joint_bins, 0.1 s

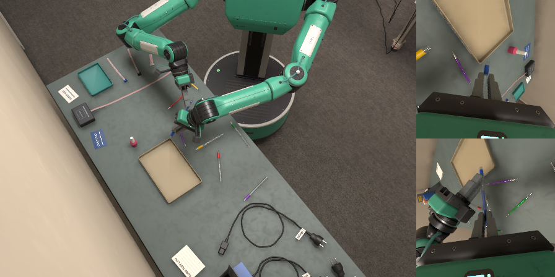R joints 51 54 -37 123 -120 80 116, 598 -241 149, 61 30 -73, -65 -34 -68, 6. L joints 82 -11 -78 47 -86 62 55, 690 -271 86, 5 -60 -80, 2 -80 60, 10. Torso joints 537. Camera 1372 -21 1472, -43 -8 -90, -17 99 0

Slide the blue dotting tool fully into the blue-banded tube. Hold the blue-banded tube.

128 128 128 128 128 128 128 48 128 128 128 128 128 128 128 19 128
